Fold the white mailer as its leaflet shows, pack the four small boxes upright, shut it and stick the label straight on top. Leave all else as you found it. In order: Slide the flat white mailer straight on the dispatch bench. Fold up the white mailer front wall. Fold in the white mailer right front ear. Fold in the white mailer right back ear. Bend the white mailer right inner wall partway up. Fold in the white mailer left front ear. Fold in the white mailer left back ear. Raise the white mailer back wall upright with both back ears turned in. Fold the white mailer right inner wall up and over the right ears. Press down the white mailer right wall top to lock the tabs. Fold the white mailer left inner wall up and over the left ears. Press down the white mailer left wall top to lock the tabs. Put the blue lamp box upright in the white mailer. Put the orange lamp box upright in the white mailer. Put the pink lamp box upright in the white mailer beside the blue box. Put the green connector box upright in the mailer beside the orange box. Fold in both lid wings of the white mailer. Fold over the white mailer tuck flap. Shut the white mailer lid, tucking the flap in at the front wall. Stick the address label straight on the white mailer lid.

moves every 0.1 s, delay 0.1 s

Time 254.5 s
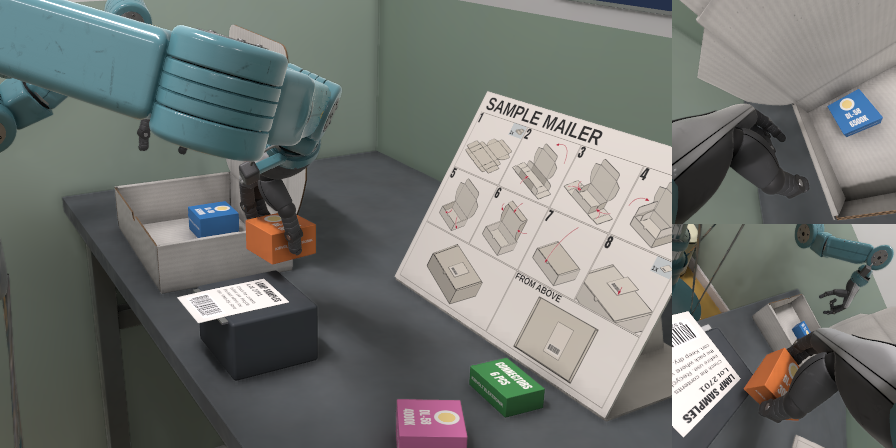C520 R484601515518598511442501581060t515508624i521583625m504583625e482535421 L430599609476596486430473434041t515492625i515415625m506456574e364582587

R479500550501505501500t502514499e512508544
R480500551500505500500
R480501551500505500500
R480500551501505500500
R480500550501505500500
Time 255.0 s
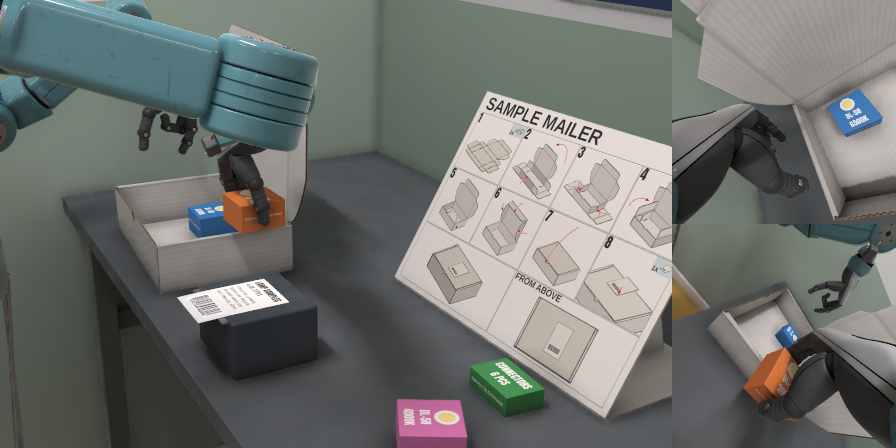C520 R473601542518598510449501586060t516508624i521583625m504583625e487540445 L430599609476596486430473434041t515492625i515415625m506456574e364582587

R480502550500505500500
R482508547500505500500
R486523535
R492539521501502500500e487519523
R496547509t499513499e488521512
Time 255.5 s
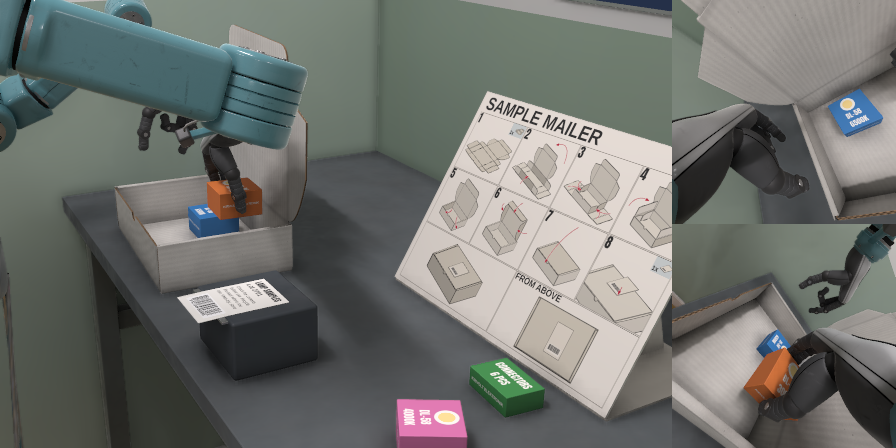C520 R464608564519598508456501590060t516508624i521583625m504583625e483547470 L430599610476596486430473434041t515492625i515415625m506456574e364582587

R499544502
R500533499
R501520498
R500509499
hold
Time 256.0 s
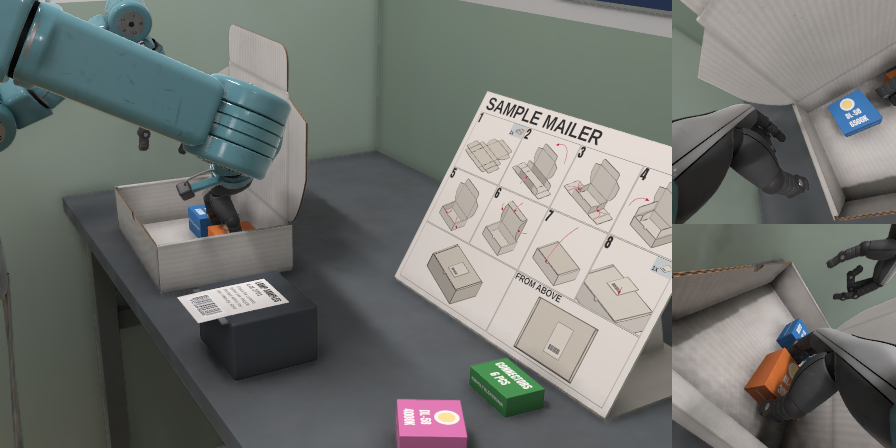C520 R463625566519598509457500590060t515508624i521583625m504583625e478555473 L430599609476596486430473434041t515492625i515415625m506456574e364582587

hold
Rt501510500i500494500m500497500
Rt500503500i500498500m500499500
Rt500499500i500501500m500501500
Rt500499500i500501500m500501500
Rt500499500i500502500m500502500
Rt500498500i500502500m500502500
Rt500495500i500507500m500506500
Rt500490500i500511500m500511500
Rt500489500i500510500m500513500
Rt500493500i500508500
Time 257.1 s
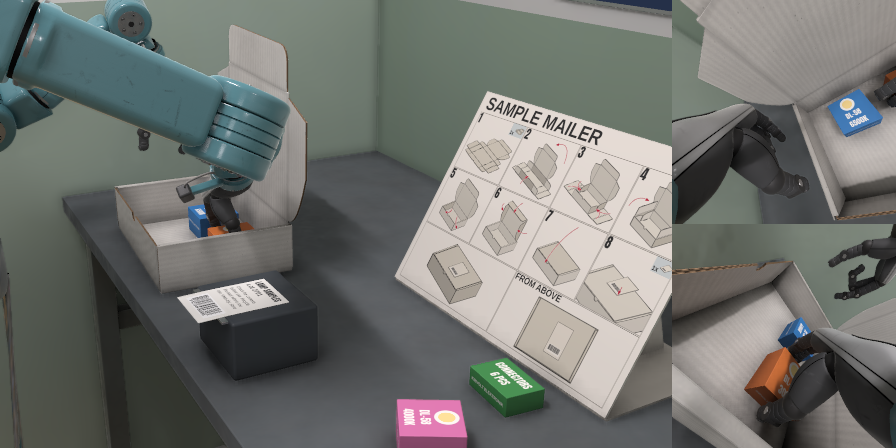C520 R463625566519598509457500590076t515500624i521592625m504591625e478556473 L430599609476596486430473434041t515492625i515415625m506456574e364582587

hold
hold
R500498500
R500486500
R501472500
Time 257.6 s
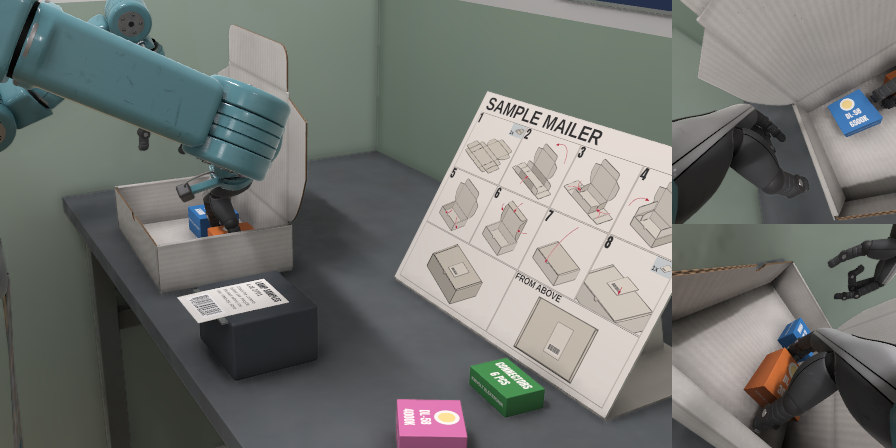C520 R463624566519598509457500590092t515493624i521600625m504600625e478556473 L430599609476596486430473434041t515492625i515415625m506456574e364582587

R501459499
R502452496
R509460482500502500500
R517473467500504500500e514481465
R523487456500505500500
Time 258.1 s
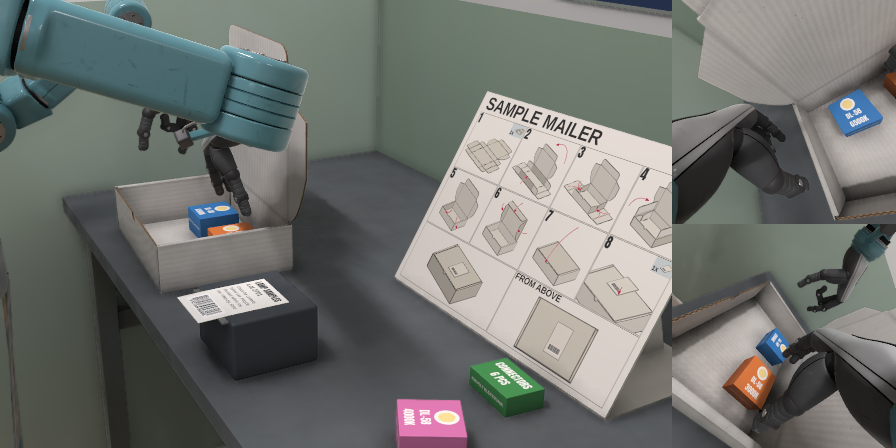C520 R466604561519598509459500591092t515493624i521600625m504600625e484547468 L430599610476596486430473434041t515492625i515415625m506456574e364582587

R525496452499505500500
R525500450499505500500
R525501450500505500500
R525501450500505500500
R525501451500505500500
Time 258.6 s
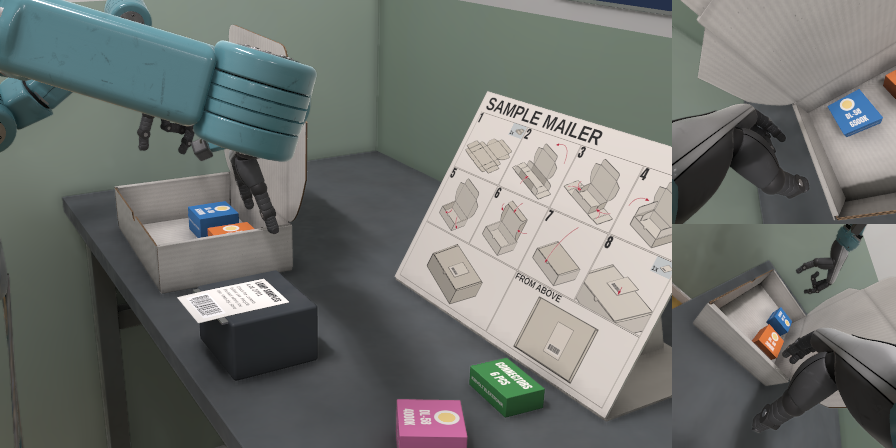C520 R479602535520598507467500594092t515493624i521600625m504600625e487541442 L430599609476596486430473434041t515492625i515415625m506456574e364582587

R525500451499505501500
R526500450499505501500
R526500450500505500500
R525501450500505500500
R525501451499505500500
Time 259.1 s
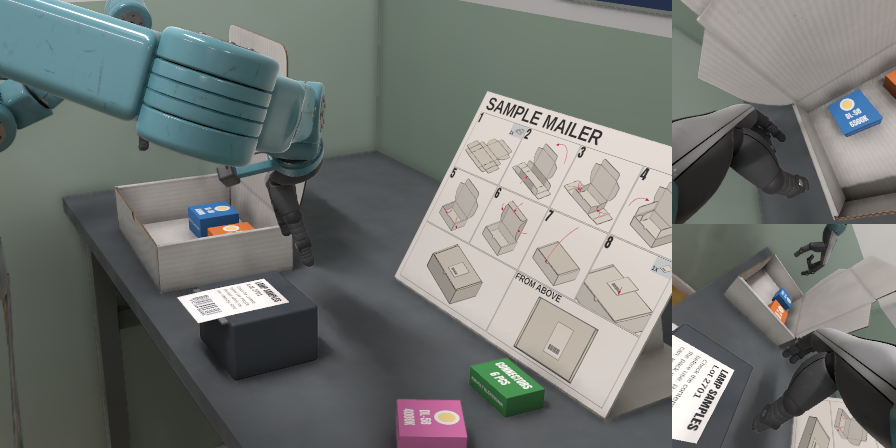C520 R493602508520598505476500597092t515493624i521600625m504600625e480535418 L430599609476596486430473434041t515492625i515415625m506456574e364582587

R526500451499505500500
R526500450500506500500
R525500450500506500500
R525501450499505500500
R526501450499505500500
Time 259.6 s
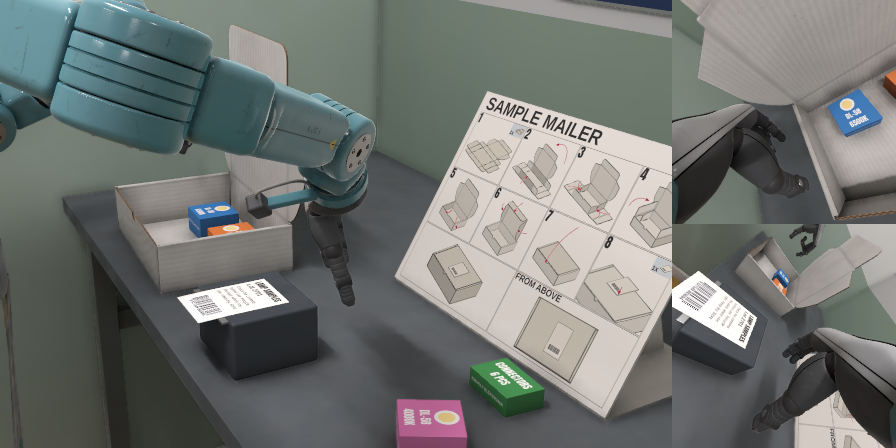C520 R507602482521598503486500599092t515493624i521600625m504600625e470528402 L430599609476596486430473434041t515492625i515415625m506456574e364582587

R526500451500505500500
R525500451500505500500
R525500450500505500500
R525502451500505500500
R523507455499505499500
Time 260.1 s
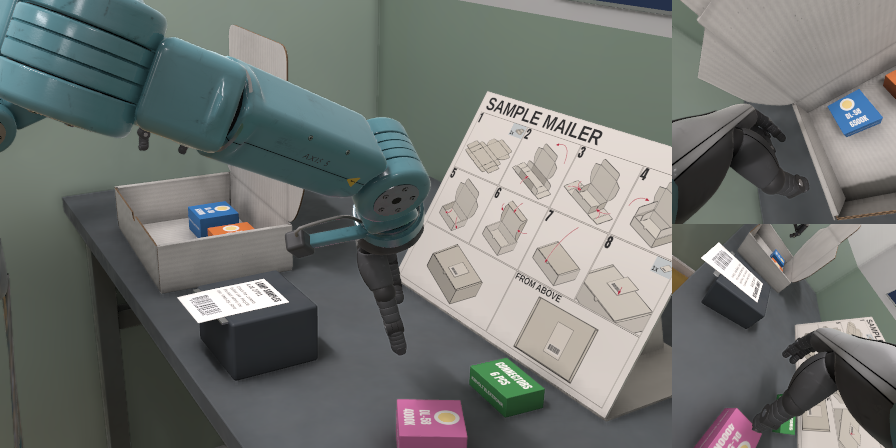C520 R520602455520598501495500600092t515493624i521600625m504600625e463523395 L430599609476596486430473434041t515492625i515415625m506456574e364582587

R520513461499504499500
R513520474
R507523487500501500500
R502516495
hold
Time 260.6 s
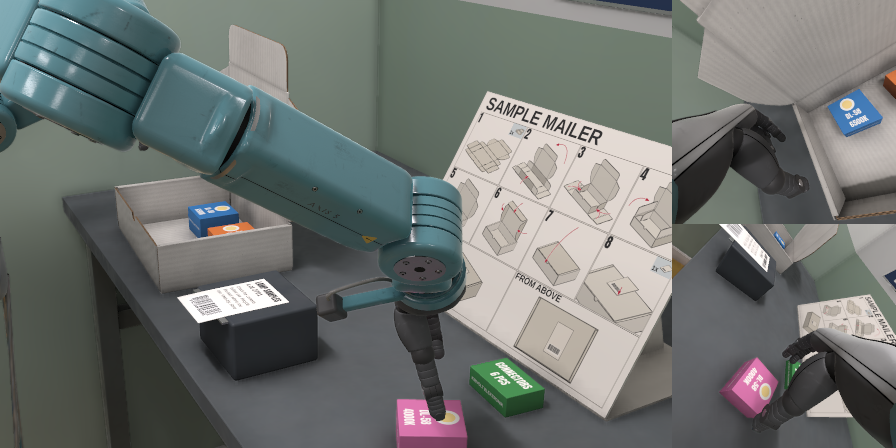C520 R528611441521598500500500600092t515493624i521600625m504600625e465525396 L430599609476596486430473434041t515492625i515415625m506456574e364582587

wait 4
R500500501
hold
hold
hold
R500511500t500505500i500495500m500495500
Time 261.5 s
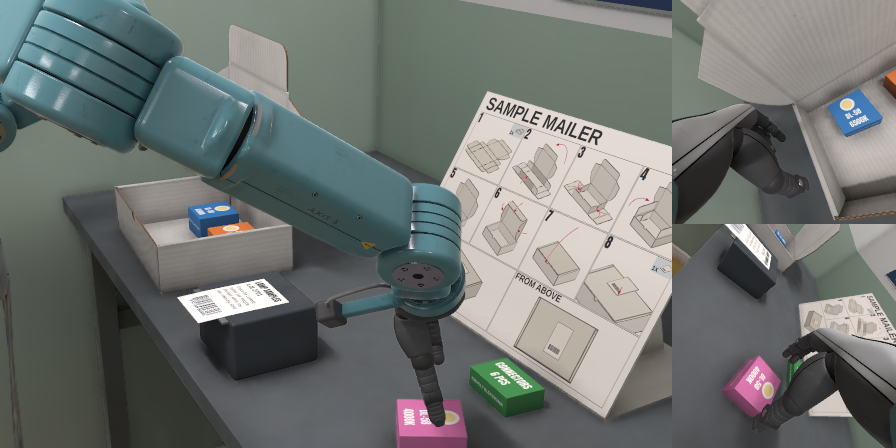C520 R528611441521598500500500600092t515493624i521600625m504600625e465526396 L430599609476596486430473434041t515492625i515415625m506456574e364582587

R500522500500501500500
R500526500t500504500i500496500m500495500
R500524500t500504500i500496500m500495500
R499521500t500504500i500495500m500495500
R499517500t500504500m500495500
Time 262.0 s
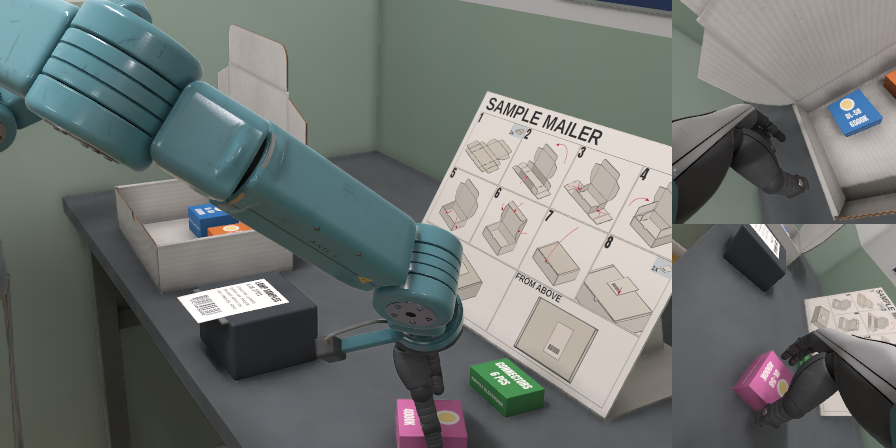C520 R528621441521598500501500600080t515499625i521594625m504594625e468530400 L430599609476596486430473434041t515492625i515415625m506456574e364582587

R500510499t500504500i500495500m500495500
Rt500504500i500495500m500495500
Rt500504500i500495500m500495500
Rt500504500i500495500m500495500
Rt500504500i500495500m500495500
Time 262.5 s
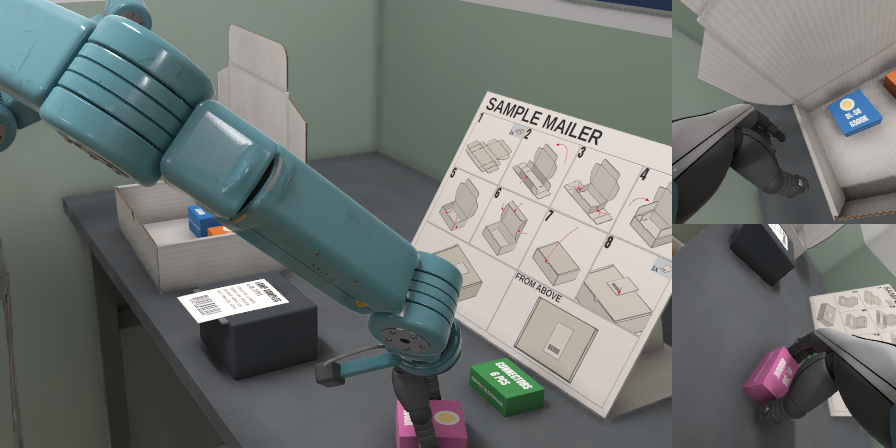C520 R528625441521598500501500600066t515505625i521586625m504586625e469532401 L430599609476596486430473434041t515492625i515415625m506456574e364582587

Rt500501500i500499500m501500500
Rt500506500i500498500m500499500
Rt500512500i500495500m500498500
Rt500514500i500492500m500496500
R500497500
R500486500t501513499i500490499m500494499
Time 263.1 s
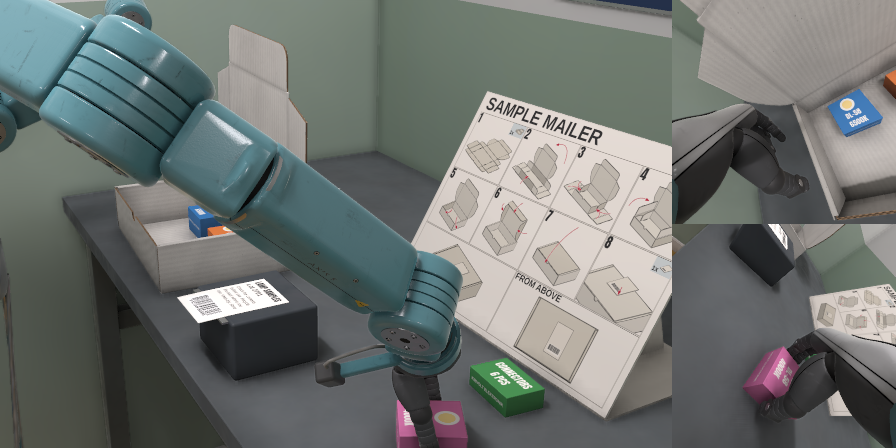C520 R528625441521598500501500600061t515508625i521584626m504584626e469532401 L430599609476596486430473434041t515492625i515415625m506456574e364582587

R500472501
R499458502
R497450504
R490454515500498500500
R481465529500497500500
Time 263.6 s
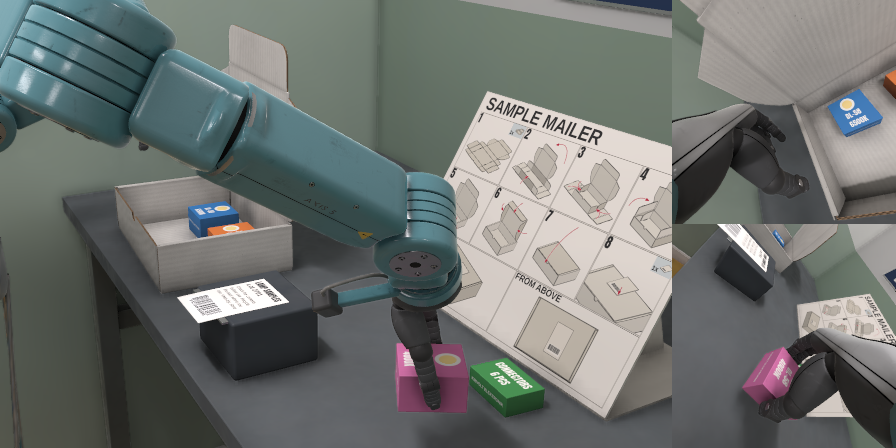C520 R527606442521598499501500600060t515508624i521582625m504583625e464524396 L430599609476596486430473434041t515492625i515415625m506456574e364582587

R475481539500496500500
R471493544500496501500
R470500547501496501500
R469501548501496500500
R469500548500496500500
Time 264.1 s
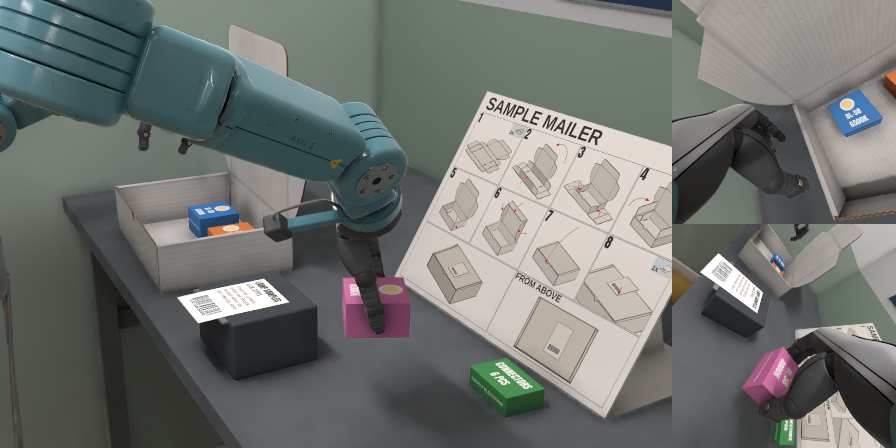C520 R513600464521598501494501600060t515508624i521582625m504583625e462521394 L430599609476596486430473434041t515492625i515415625m506456574e364582587

R469500547500495501500
R469501547501495501500
R469501547501496500500
R469500547500496500500
R469500547500496500500e520517525
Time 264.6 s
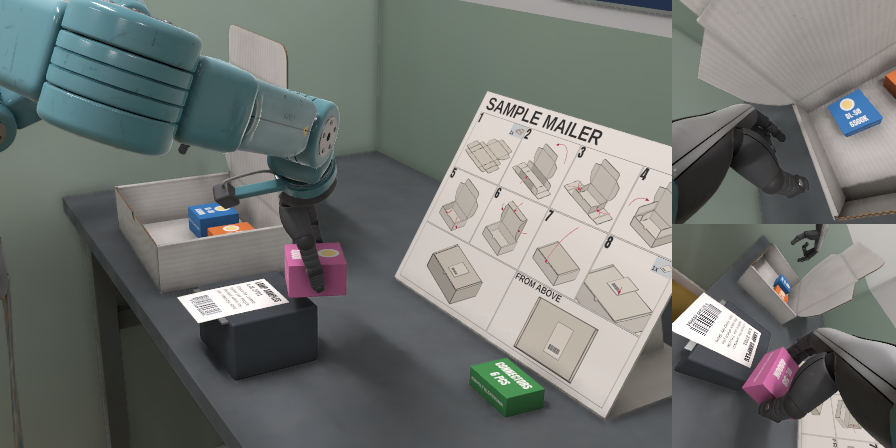C520 R496600489521598503485500599060t515508624i521582625m504583625e468528400 L430599609476596486430473434041t515492625i515415625m506456574e364582587

R470500547500496500500
R470500547500495500500
R469501546500495500500
R469500546501496500500
R469500546501496500500
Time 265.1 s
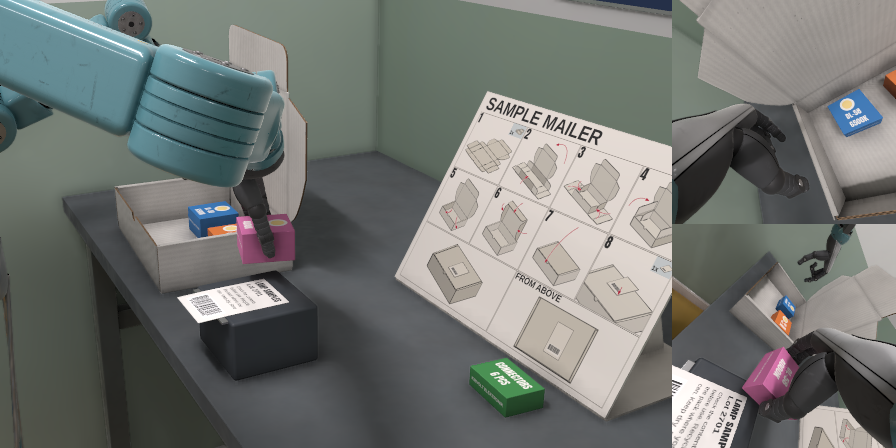C520 R479600514521598504477501597060t515508624i521582625m504583625e479538416 L430599609476596486430473434041t515492625i515415625m506456574e364582587

R469500547500496500500
R470501547500496500500
R470500547501495500500
R469500546501495500500e502513553
R469500546500496500500
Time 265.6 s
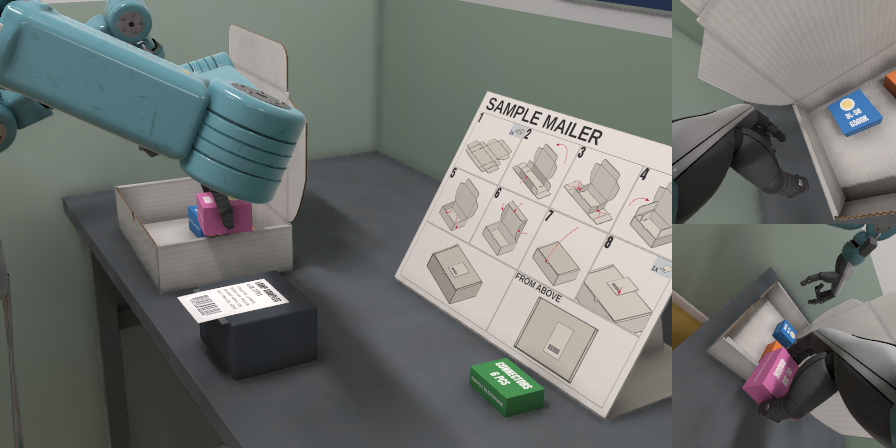C520 R463601539520598506469500595060t515508624i522582625m504583625e483550442 L430599609476596486430473434041t515492625i515415625m506456574e364582587

R469500547500496500500
R469500547500495500500
R469500547501495500500
R469501546501496500500
R469502546501496500500
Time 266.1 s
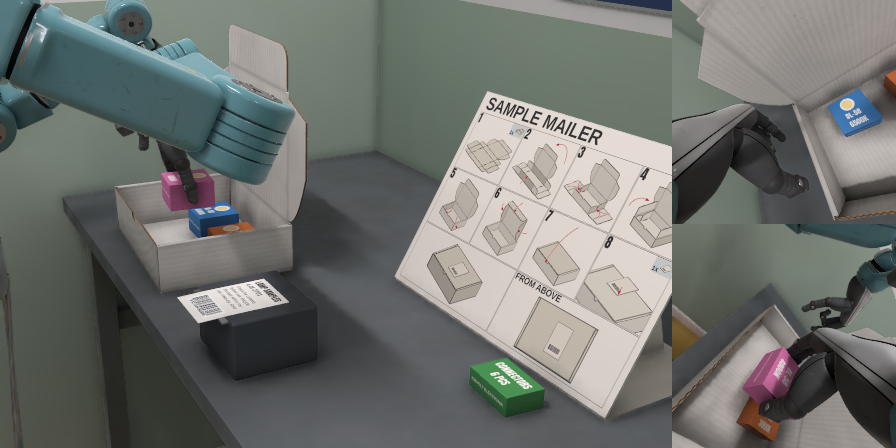C520 R446601564520598507462501592060t515508624i522582625m504583625e479555471 L430599609476596486430473434041t515492625i515415625m506456574e364582587

R471506544500496500500
R478521534500496500500e478505533
R485537522e480512519
R494546510501499500500
R498546503
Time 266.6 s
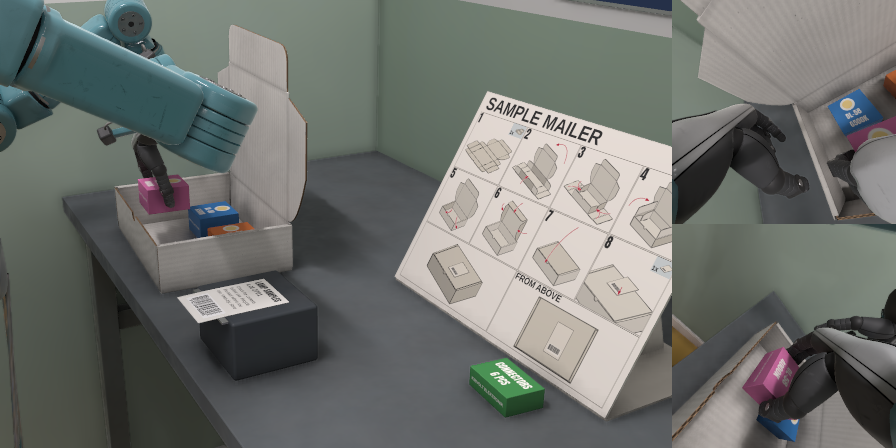C520 R434612582519598508457501590060t515508624i522582625m504583625e468559491 L430599609476596486430473434041t515492625i515415625m506456574e364582587

R501535499
R501521499
R500509499
hold
hold
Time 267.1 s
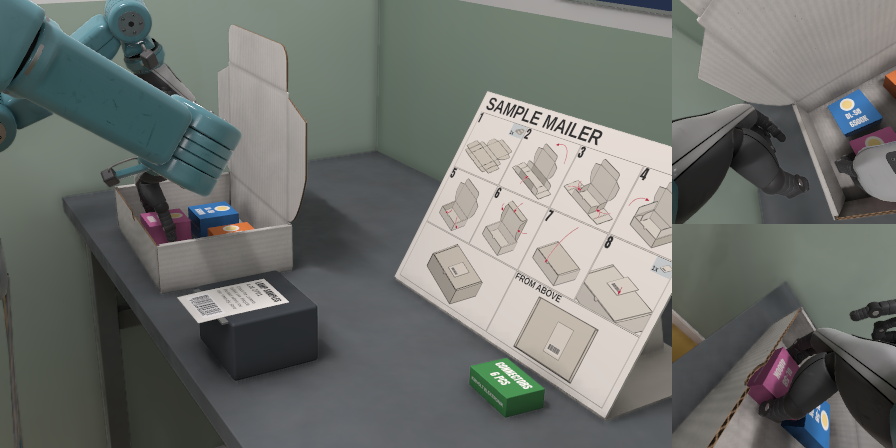C520 R434625582519598509457500590060t515508624i521582625m504583625e463565491 L430599609476596486430473434041t515492625i515415625m506456574e364582587

hold
Rt501507500i500496500m500498500
Rt501500500i500499500m500499500
Rt500499500i500501500m500501500
Rt500499500i500502500m500502500
Rt500499500i500502500m500502500
Rt500498500i500502500m500503500
Rt500493500i500508500m500508500
Rt500495500m500507500
Rt500498500i500505500
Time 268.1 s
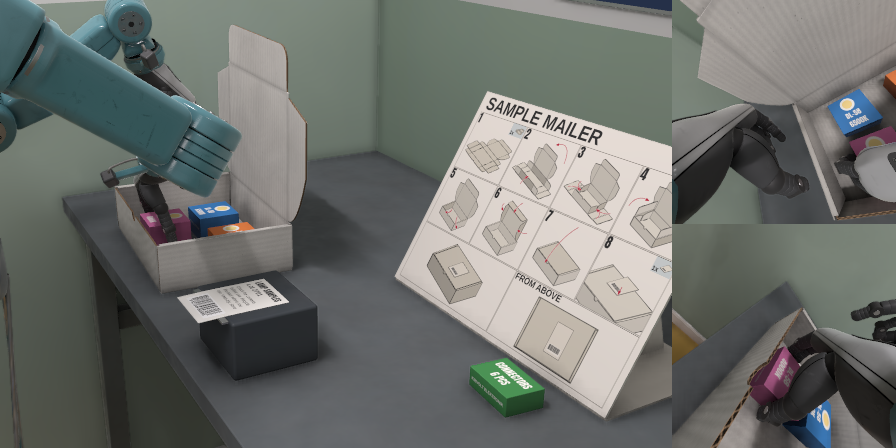C520 R434625581519598509457501590074t515501624i521590625m504590625e463566491 L430599609476596486430473434041t515492625i515415625m506456574e364582587

hold
R500492501
R500479501
R501464500
R501453499
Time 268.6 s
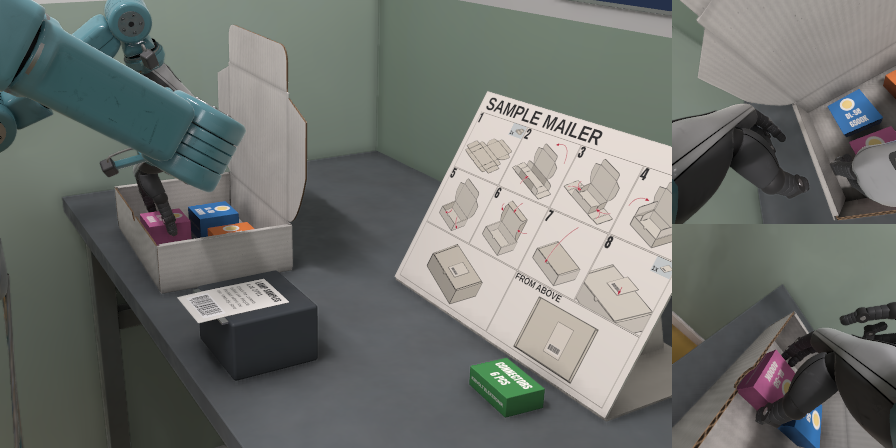C520 R434619582519598509456500590077t515501624i521593625m504593625e464564491 L430599609476596486430473434041t515492625i515415625m506456574e364582587

R507454490500502500500
R517466475500505500500e523485479
R527481463500507500500e526491465
R532492457500509500500e523496456
R533497454499509500500
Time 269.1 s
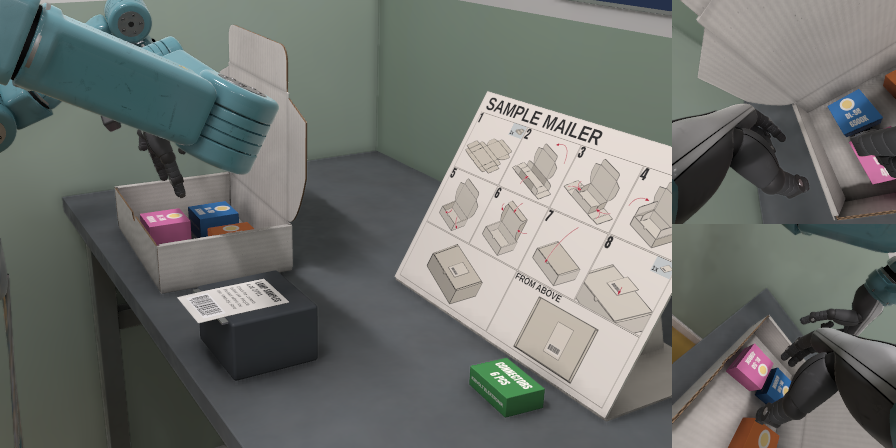C520 R442602570520598508464500593077t515501624i521593625m504593625e474556483 L430599609476596486430473434041t515492625i515415625m506456574e364582587

R533499453499509500500
R533500454499509500500
R533499455500509500500
R533499454500509500500
R533499454500509501500
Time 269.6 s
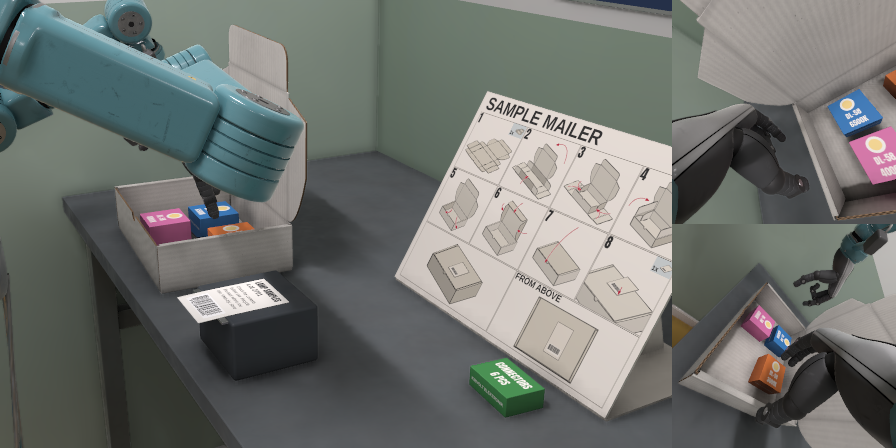C520 R460601546521598505480500598077t515501624i521593625m504593625e482555456 L430599609476596486430473434041t515492625i515415625m506456574e364582587

R533499454499510501500
R533499454499510500500
R533499455499510500500e494479453
R535499456500511500500e492477456
R538500459500513499500e490479461
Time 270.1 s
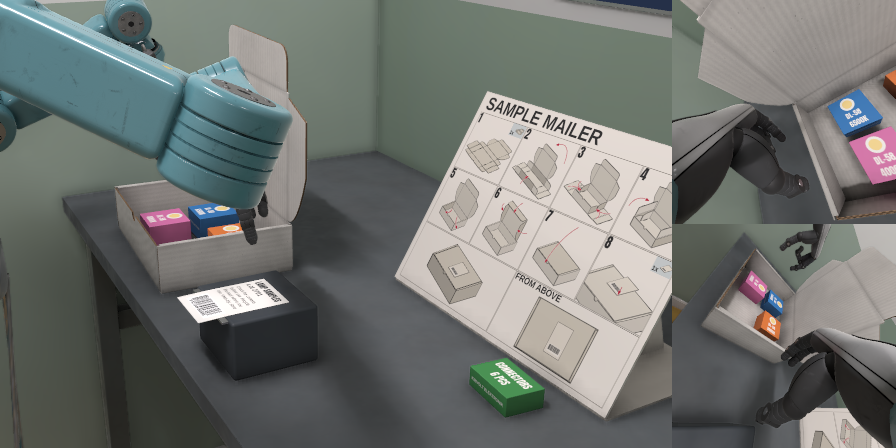C520 R478600521521598500498500600077t515501624i521593625m504593625e481547428 L430599609476596486430473434041t515492625i515415625m506456574e364582587

R541501461499516500500
R542500464500518500500
R542501468500519500500
R542502471500519500500
R542502472499520500500
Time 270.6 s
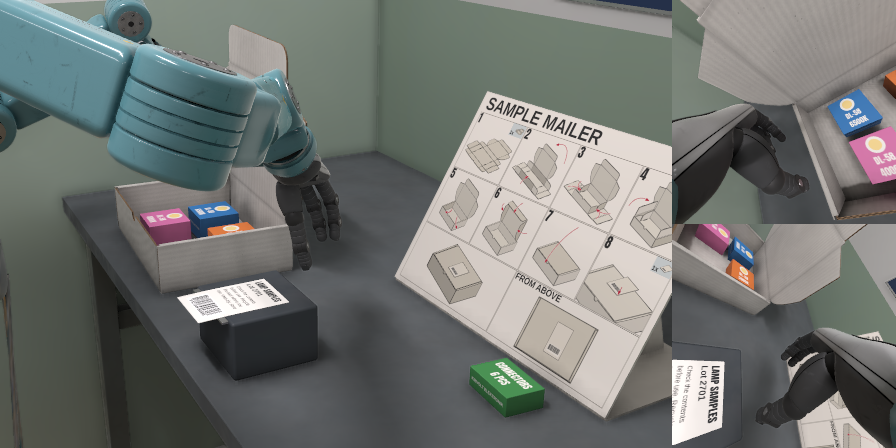C520 R500600502520598494529500596077t515501624i521593625m504593625e476538412 L430599609476596486430473434041t515492625i515415625m506456574e364582587

R541501473499520499500
R541501474500520499500
R541502474500520500500
R541501473500519500500
R541501473500519499500
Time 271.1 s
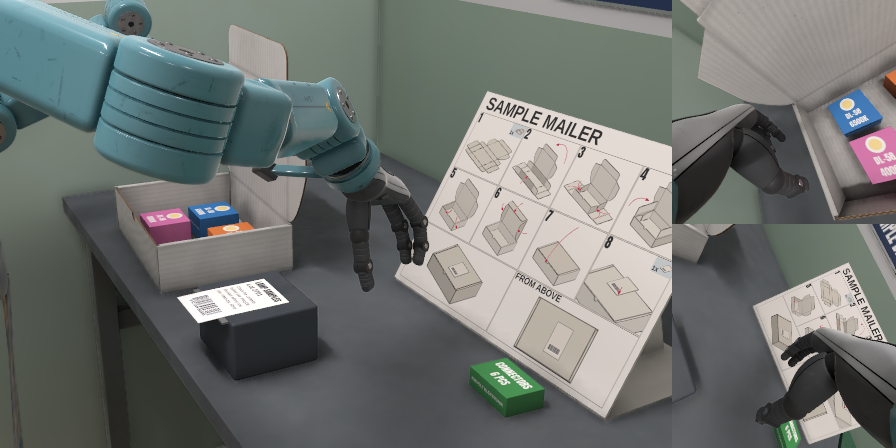C520 R522601487516598487561500579077t515501624i521593625m504593625e474535409 L430599609476596486430473434041t515492625i515415625m506456574e364582587

R541501473500520499500
R541502473500520500500
R541502473500519500500e506502509
R538508475499518499500e507504512
R533518479499516499500
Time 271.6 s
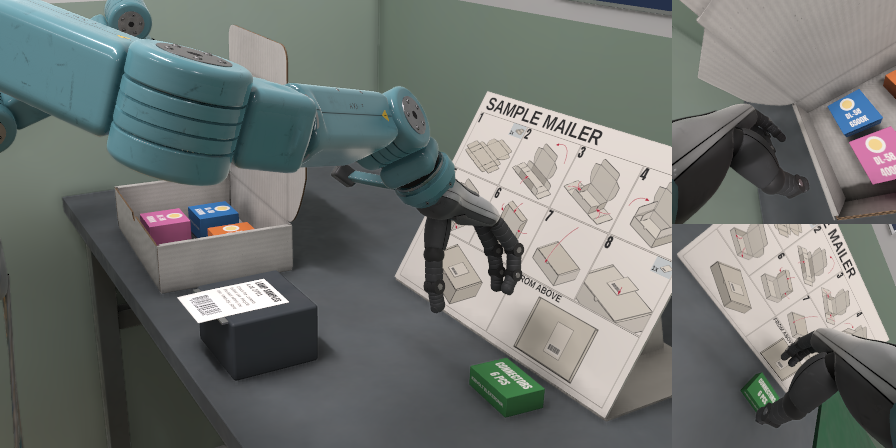C520 R544602473510598483585500553077t515501624i521593625m504593625e476536411 L430599609476596486430473434041t515492625i515415625m506456574e364582587

R523527485500511499500
R512531492500506499500
R503524498
R500512500
hold
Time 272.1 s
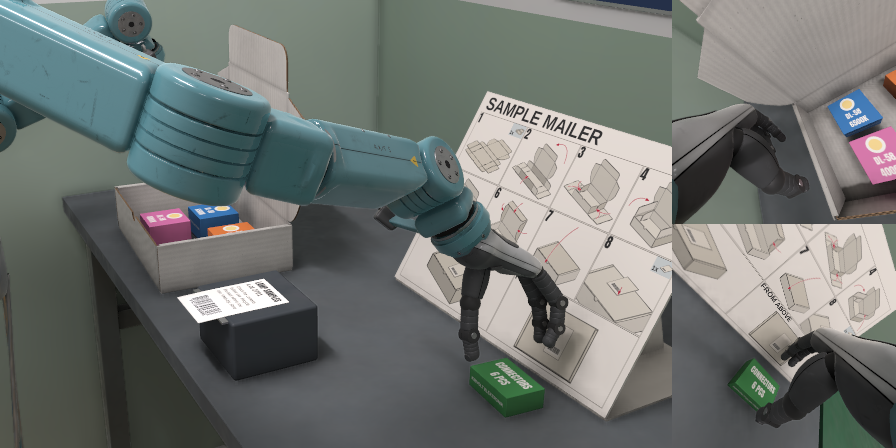C520 R552614468509598481592500540077t515501624i521593625m504593625e478542417 L430599609476596486430473434041t515492625i515415625m506456574e364582587

hold
hold
R500514500t500505500i500495500m500495500
R500527500500499500500
R499530500t500505500i500495500m500495500
R500524500t500505500i500495500m500495500
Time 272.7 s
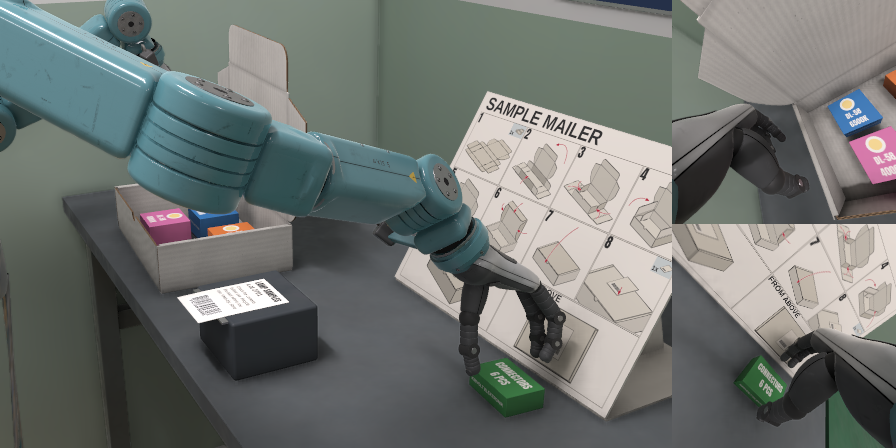C520 R552620467509598481591500540070t515504624i521589625m504589625e478545419 L430599609476596486430473434041t515492625i515415625m506456574e364582587

R500514500500500500500t500505500i500495500m500495500
R500505500t500504500i500495500m500495500
Rt500504500i500495500m500495500
Rt500504500i500495500m500495500
Rt500504500i500495500m500495500
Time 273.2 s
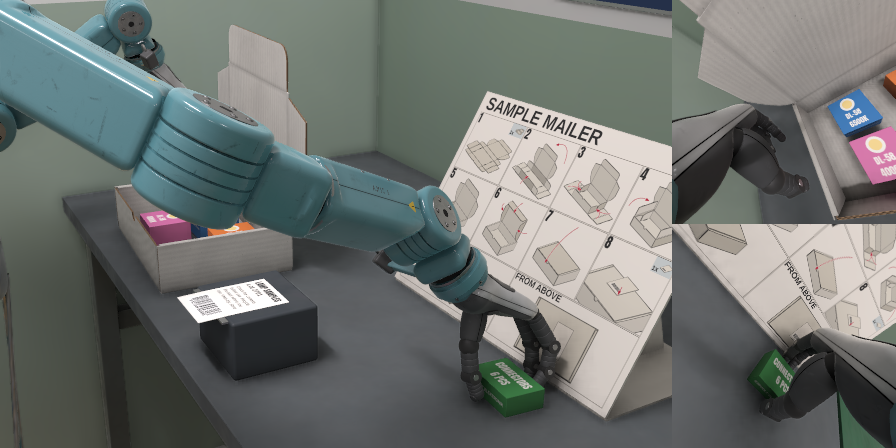C520 R552627467509598481591500541056t515510624i521581625m504582625e478548421 L430599609476596486430473434041t515492625i515415625m506456574e364582587

Rt500504500i500495500m500495500
Rt500504500i500495500m500495500
Rt500499500i500498500m500495500
Rt500504500i500498500m500499500
Rt500510499i500495499m500499499
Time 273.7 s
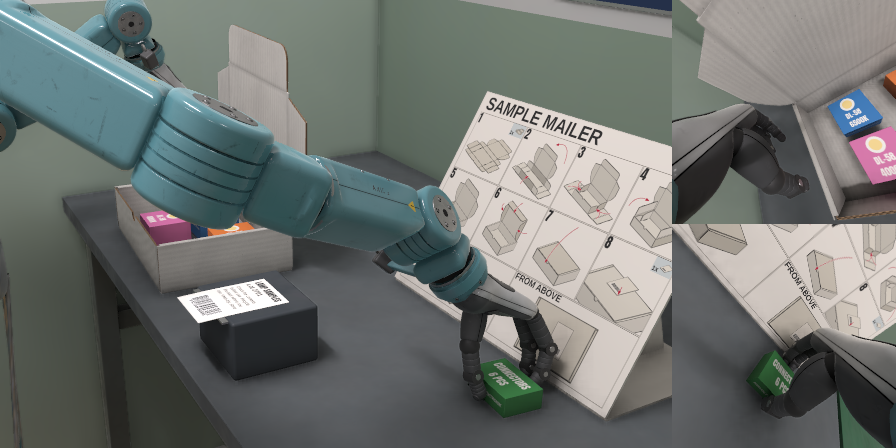C520 R552627467509598481591500541047t515513625i521575626m504575626e478548421 L430599609476596486430473434041t515492625i515415625m506456574e364582587

Rt501516498i499492499m500498499
R500498500t501514498
R500487500t501514498i499490498m500494499
R500473500
R499459501i500490498
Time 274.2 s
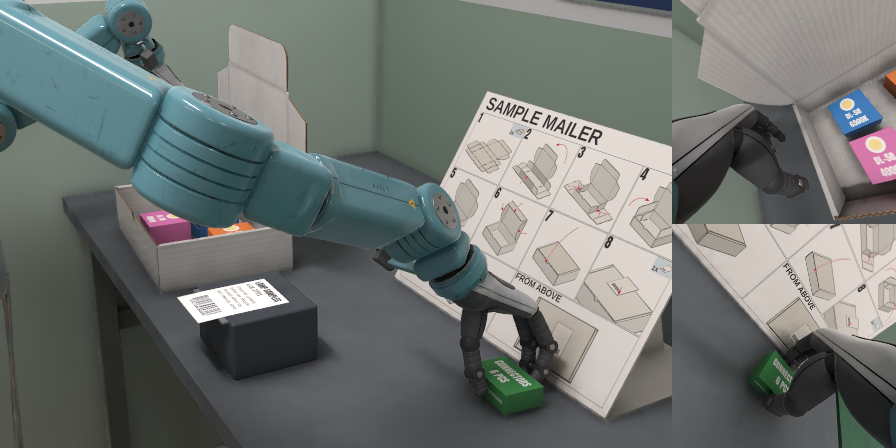C520 R552625467509598481591500541044t515516624i521575626m504576625e478547421 L430599609476596486430473434041t515492625i515415625m506456574e364582587

R497452503500499500500
R488455510500495500500
R477464520500490501500
R467479528500486501500
R461492533500483500500e498493494
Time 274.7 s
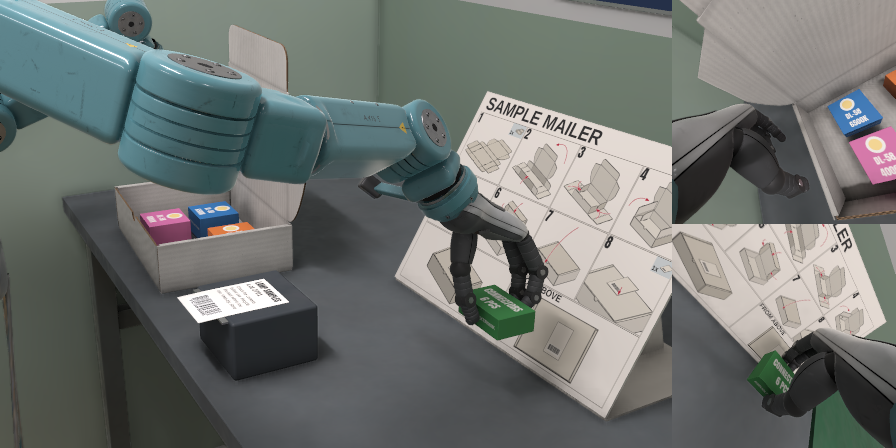C520 R547603472510598482588500547044t515516624i521574625m504575625e477538413 L430599609476596486430473434041t515492625i515415625m506456574e364582587

R458500535500482500500
R458501535500482501500
R458502535500482501500
R458501536500482501500
R458501535500482500500
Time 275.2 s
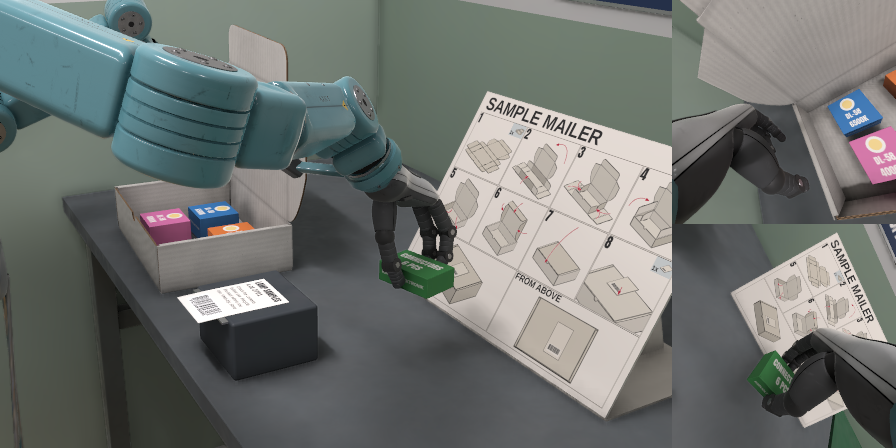C520 R525601490516598485568500573044t515516624i521574625m504575625e476538412 L430599609476596486430473434041t515492625i515415625m506456574e364582587

R458501535500482500500
R459501535500482501500
R459500535500482501500e507508517
R459500535500482500500e508508520
R459501535500482500500e507510523
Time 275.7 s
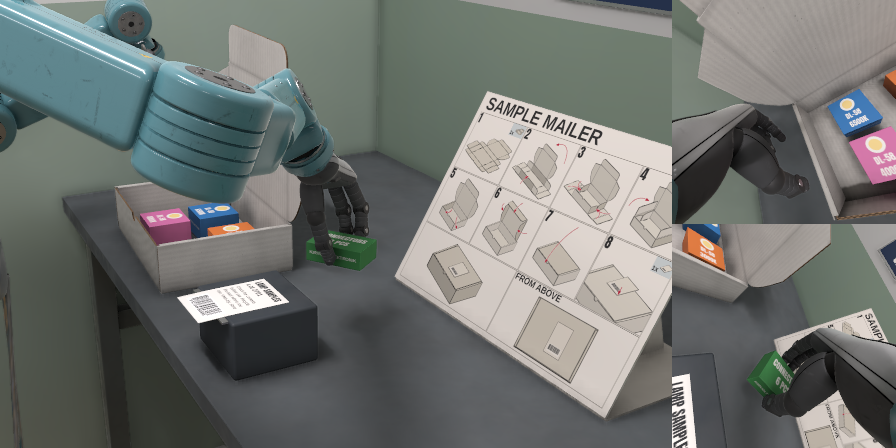C520 R503602509519598491541500591044t515516624i521574625m504575625e479542419 L430599609476596486430473434041t515492625i515415625m506456574e364582587

R458501535500482501500e507512525
R458500535501482501500e506512528
R459501535500482500500
R459500535500482500500
R459501535500482501500
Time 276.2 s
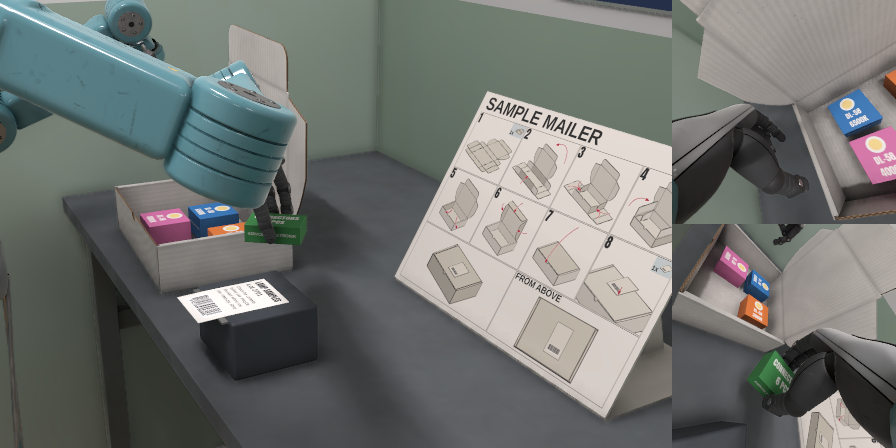C520 R481602527521598498509500600044t515516624i521574625m504575625e482548433 L430599609476596486430473434041t515492625i515415625m506456574e364582587

R459500535500482501500
R459501535500482500500
R459501535501482500500e499505541
R460502534501482500500
R462507532500483500500
